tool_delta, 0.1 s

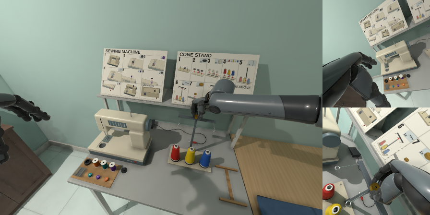R 192 410 530, 1 100 0, -32 1 95, 19, tips 16 29 123, 25 64 125, 6 64 125, -13 42 57. L -315 209 204, 4 100 6, 13 5 -99, 96, tips 17 13 122, 29 -106 123, 6 -107 125, -18 -107 121. Base. Head -3 34. Camera 728, 0 56 83, 100 0 0

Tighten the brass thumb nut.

R499502500499500544485t502518494i499490497m500491496r500499500 L500499500 B500500500
